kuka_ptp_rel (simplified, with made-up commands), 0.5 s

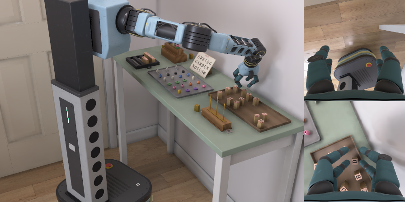R joints 65 93 -84 81 122 -59 20, 434 -527 888, 33 34 -88, 72 -69 0, 24, tips 19 -21 131, 19 20 131, -19 20 131, -19 -19 131. L joints 15 48 -102 62 -155 14 44, 145 377 465, 0 0 -100, 87 -49 0, 112, tips 19 66 131, 19 -66 131, -19 -66 131, -19 66 131. Torso joints 696. Base. Camera -977 -1303 1626, 64 61 -47, 69 -73 -1

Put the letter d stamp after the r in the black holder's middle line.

R: PTP_REL {A1 -0.26, A2 -0.21, A3 -0.18, A4 -0.08, A5 0.14, A6 0.44, A7 -0.14}
R: GRIP(24.3)
